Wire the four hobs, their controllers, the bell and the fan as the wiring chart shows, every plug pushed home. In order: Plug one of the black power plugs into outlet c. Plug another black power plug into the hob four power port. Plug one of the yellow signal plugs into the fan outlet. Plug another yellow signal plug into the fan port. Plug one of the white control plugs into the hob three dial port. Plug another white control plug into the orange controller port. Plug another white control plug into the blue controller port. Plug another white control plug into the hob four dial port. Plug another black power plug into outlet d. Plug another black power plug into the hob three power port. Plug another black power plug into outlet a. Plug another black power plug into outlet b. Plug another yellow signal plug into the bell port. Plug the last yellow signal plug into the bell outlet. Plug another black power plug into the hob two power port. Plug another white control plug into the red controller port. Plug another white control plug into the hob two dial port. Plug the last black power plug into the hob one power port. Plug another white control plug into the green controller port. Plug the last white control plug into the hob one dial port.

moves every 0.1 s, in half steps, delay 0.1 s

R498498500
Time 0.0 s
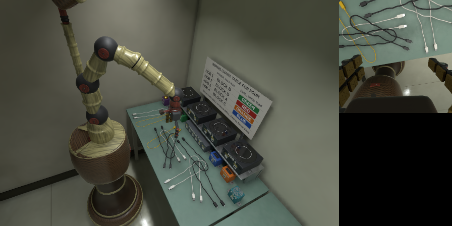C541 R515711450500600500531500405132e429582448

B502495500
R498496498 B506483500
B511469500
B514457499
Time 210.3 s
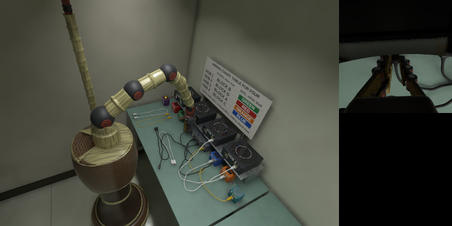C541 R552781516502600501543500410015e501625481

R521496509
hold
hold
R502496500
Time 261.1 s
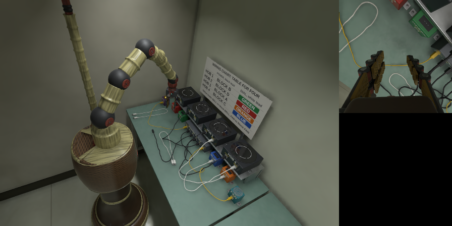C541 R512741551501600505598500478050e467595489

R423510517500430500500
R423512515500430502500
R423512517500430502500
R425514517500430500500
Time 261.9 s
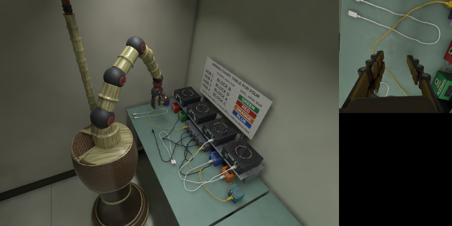C541 R480748559496600503568500573050e453596498

R423522515502432500500
R421524516500432500500
R421526516500432502500
R419530516500434502500
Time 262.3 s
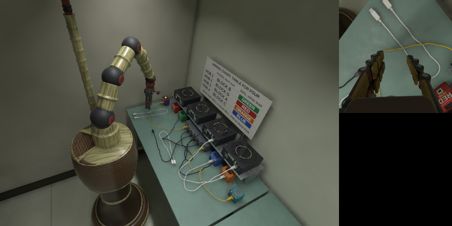C541 R464753563495600501524500597050e445599504

R417532516500438502500
R415538516502440500500
R417542516502446500500
R429542513502456500500
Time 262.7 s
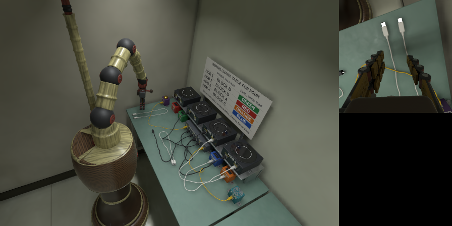C541 R444763568496600498471501596050e434606513

R445540510500466502500
R464532505500478502500
R482526499502488502500
R494512498
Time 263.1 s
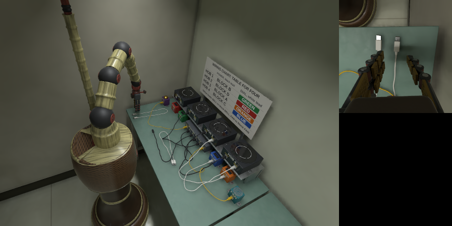C541 R434771570496600496451501587050e429613517

R498502496
R498496498500500500500
hold
hold
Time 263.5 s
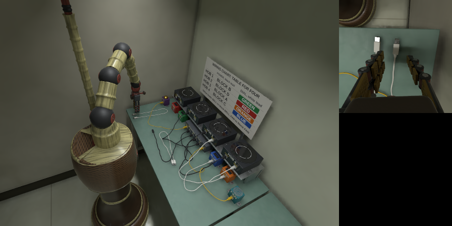C541 R434773570495600497450500586050e429613518

hold
hold
R498502496500506500480
R498512496500514500500
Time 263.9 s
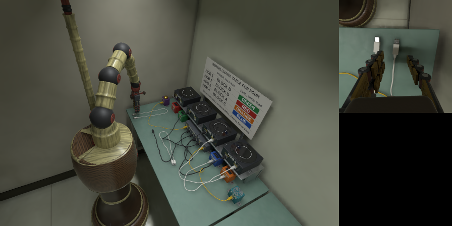C541 R434773570495600497450501587050e429613518

R496526496500520502500
R496534496500520502500
R496538494500514500500
R498536496502508500500
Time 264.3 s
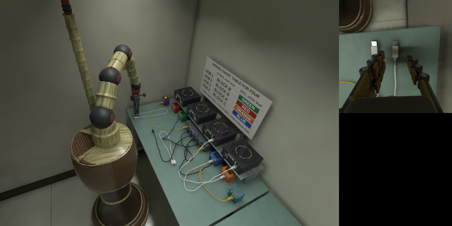C541 R433779570494600497462501593040e430619521

R498528498
R500518496
R500506496
R498500496
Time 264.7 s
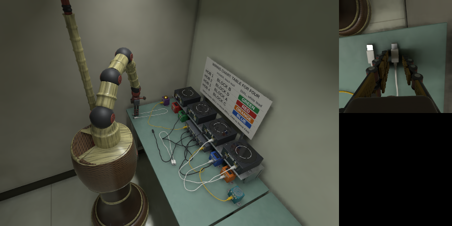C541 R433785570494600498464500593030e430623522

hold
hold
R500496498500500500470
hold
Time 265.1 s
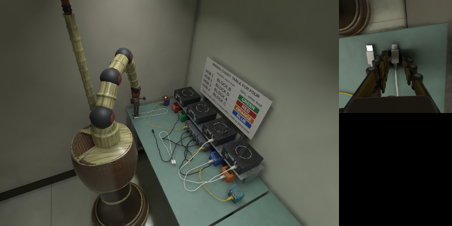C541 R433785570494600498464500593030e430623522

hold
hold
hold
hold
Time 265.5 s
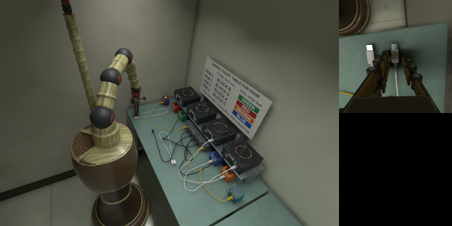C541 R433785570494600498464500593023e430623522

hold
hold
hold
hold
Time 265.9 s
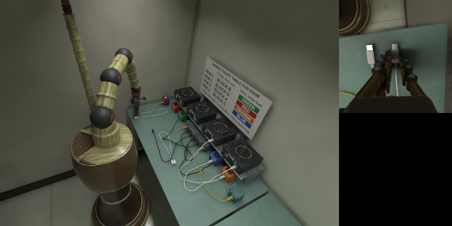C541 R433785570494600498464500593015e430623522

R500494498
R500478498500504500500
R504458498500512500500
R518438499500528500500
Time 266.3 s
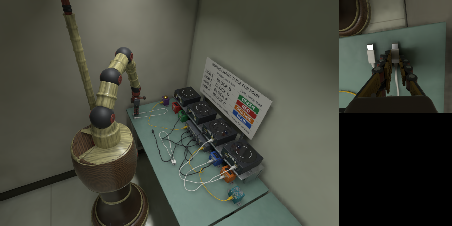C541 R433782570494600498468500595015e430620521

R534426502500546500500
R548426505500560500500
R557434508498568500500
R559446510498572500500
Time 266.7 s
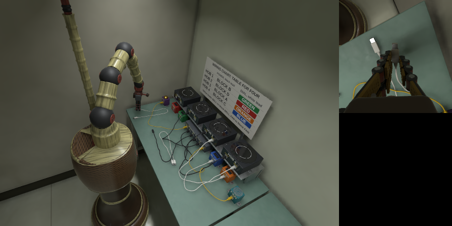C541 R441769570493600500502500600015e434611516

R561454510500574500500
R563466508500576500500
R563470508500576500500
R565478508500576500500
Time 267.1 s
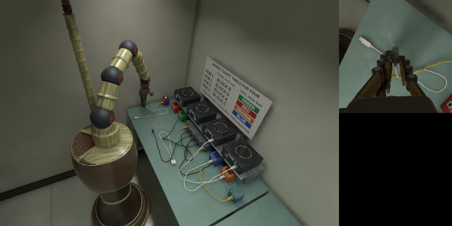C541 R456760573494600504560501580015e442606510

R565484510502576500500
R565494508500576500500
R565500508500576498500
R563504510500578498500
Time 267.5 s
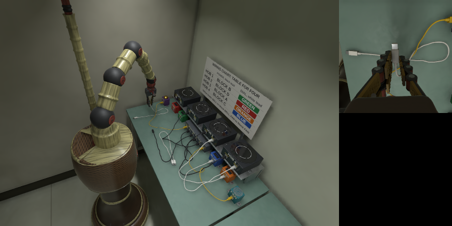C541 R471759576497600506593501535015e449607509

R563508508502578498500
R563514508502576500500
R563520508502576500500
R561526510502576498500
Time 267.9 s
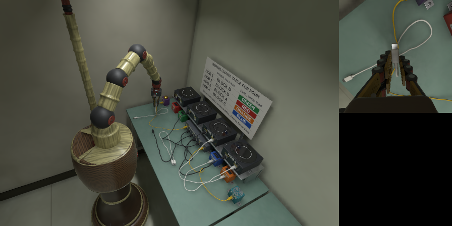C541 R483762578500600507599501487015e454611510

R561530510500576498500
R561538510500574498500
R563544510502572498500
R561548510502566498500
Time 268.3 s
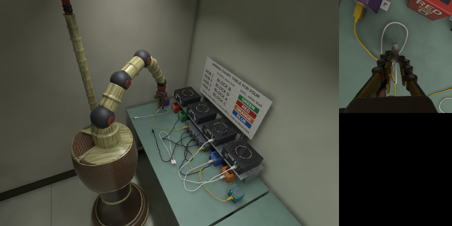C541 R498772581505600505573500431015e462624514

R555546510502556498500
R549538511502542498500
R543524511502530498500
R535510512502516498500
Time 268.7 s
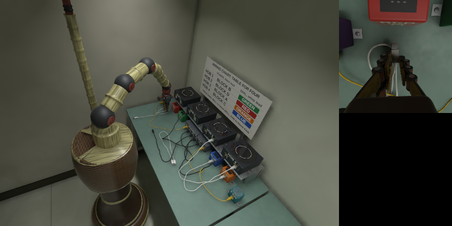C541 R508780583506600503548500412015e467633516

R529500512
R517494507
hold
hold
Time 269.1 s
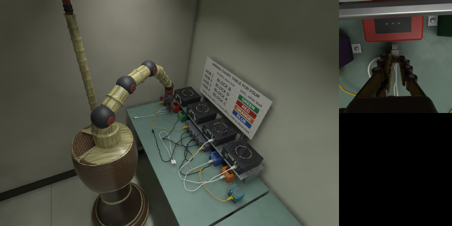C541 R513781586507600503544500410015e470638516

R498496498
R500496498
R504496500502502500500
R510496503502502498500
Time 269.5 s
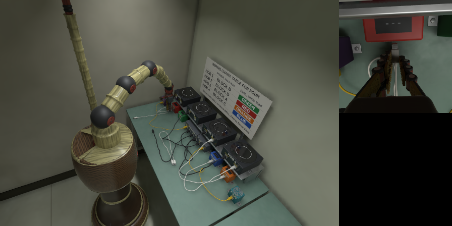C541 R513781586507600504544500410015e470639516

R517496507
R521496507
R514496503
hold
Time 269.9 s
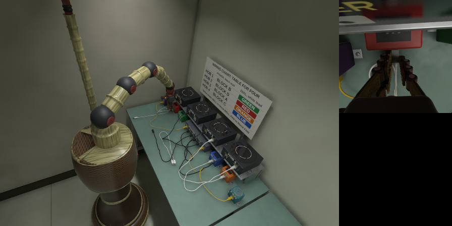C541 R516781587508600504544500410015e471640517

hold
R514498505
R523498510
R523498508
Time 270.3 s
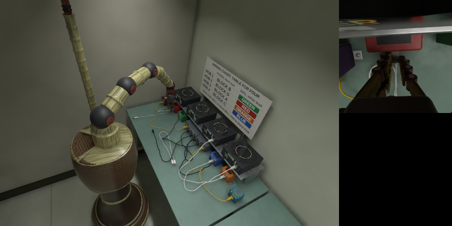C541 R517781588507600503544500410015e472643517

R521498509
hold
hold
R504498500
R496498496
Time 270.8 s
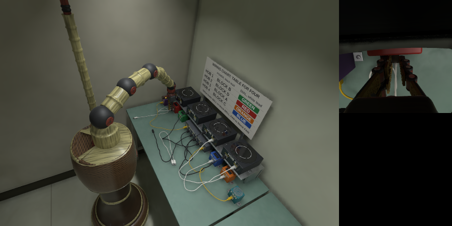C541 R518781588507600503544500410015e472643517

R494498494
hold
hold
R496496494500500500535
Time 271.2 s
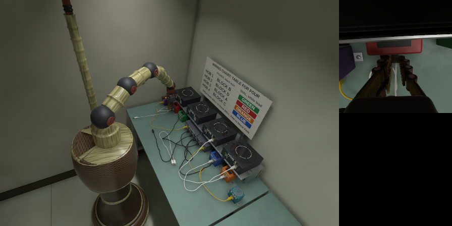C541 R518781588508600504544500410015e471641517

hold
hold
hold
hold
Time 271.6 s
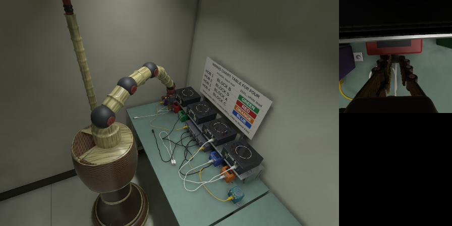C541 R517781588508600504544500410017e471641517

hold
hold
hold
hold
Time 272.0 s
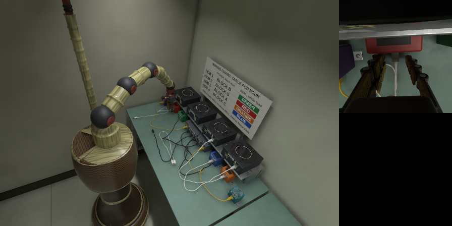C541 R517781588508600504544500410050e471641517

hold
R498486496
R496470496500496500500
R485456493500486500500
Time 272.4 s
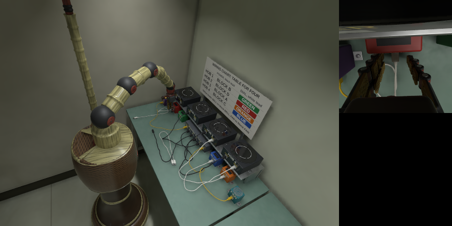C541 R517780588508600504544500410050e471639516

R465454484500472500500
R446458474500454500500
R434464471500440500500
R432470471498432500500
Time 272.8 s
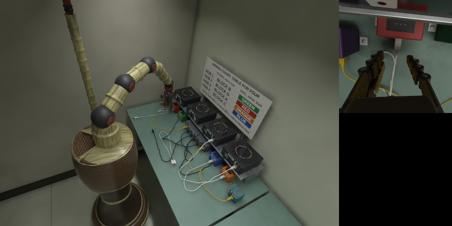C541 R509771584507600506566500425050e466626513

R432478471498428502500
R436482472498428502500
R440486472498426500500
R440486474498426500500
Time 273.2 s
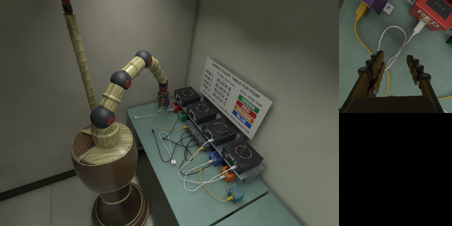C541 R495767579503600508595500468050e460617511

R440488474498426502500
R442490476498426500500
R444490476498424500500
R442492474498424500500
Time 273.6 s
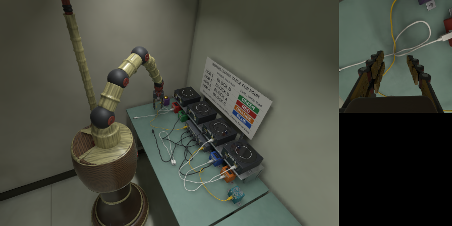C541 R483765574499600508597499522050e455613509

R442492476498426500500
R442494476498426500500
R440496476498424500500
R440496476500424500500
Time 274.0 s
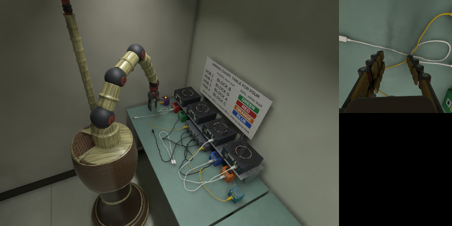C541 R472765570496600505576500565050e451610509

R440498476500426500500
R438500474498426500500
R436502474498426500500
R432506473500430500500
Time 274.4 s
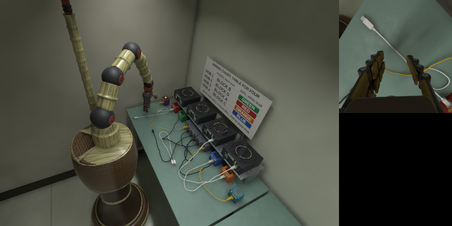C541 R458765564494600501523500597050e443607509

R430508473500432500500
R432512473500440500500
R438518476500452500500
R453520483500464500500
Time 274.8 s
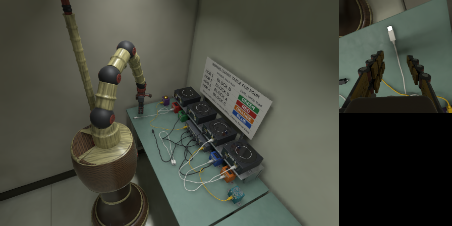C541 R443768559495600498476500597050e435607510

R471520490500478500500
R488516495500490500500
R496506496
hold
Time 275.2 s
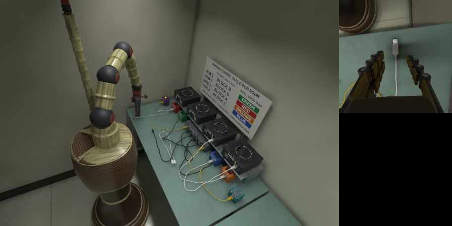C541 R438773558496600497462501592050e433610512

hold
hold
hold
R496514498500500502480
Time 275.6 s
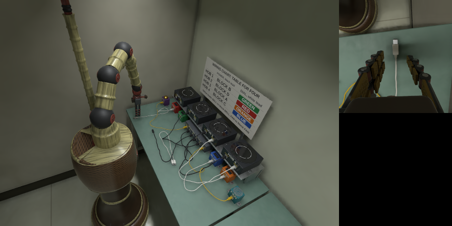C541 R438772558495600497462501593050e433610512

R494532496500502502500
R494546494500504502500
R496546498
R498538496
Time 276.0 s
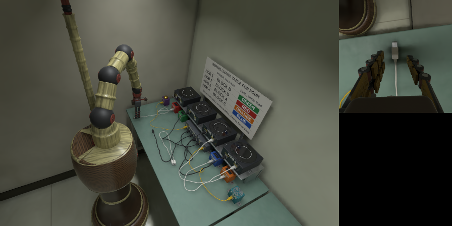C541 R437782557494600497464501593045e433617516

R498526498
R498510498
hold
hold
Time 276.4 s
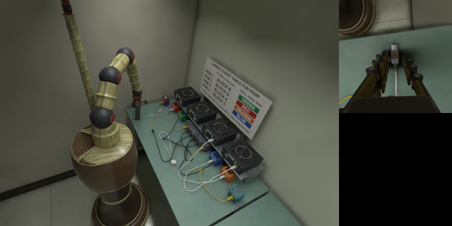C541 R437786557494600497464500593030e434620517

hold
R500498498500500500470
hold
hold
hold
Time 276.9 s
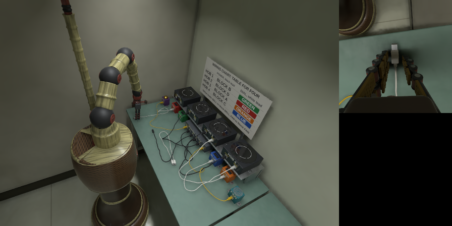C541 R437786557494600497464500593030e434620517

hold
hold
hold
hold
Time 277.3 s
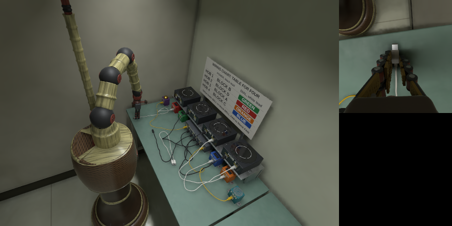C541 R437786557494600497464500593015e434620517

hold
hold
R498492496
R500478496500504500500
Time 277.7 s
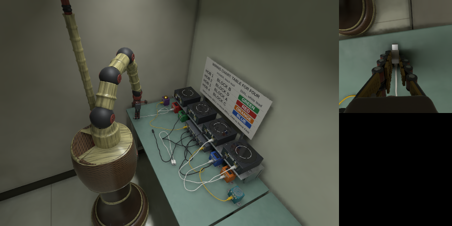C541 R437786557494600497464500593015e434620517

R502458496500508500500
R510430495500520500500
R519410491500532500500
R537404481500544500500
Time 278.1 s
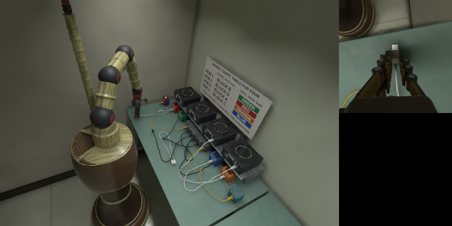C541 R439775557494600499474500597015e434609511

R554412472498550500500
R566422469498556500500
R572434469498560500500
R574444467500564500500
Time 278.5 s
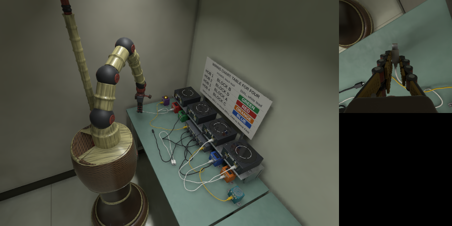C541 R449760552493600501506500600015e439599502

R576452463498564500500
R577458461498566500500
R577464461498566500500
R578470463500568498500
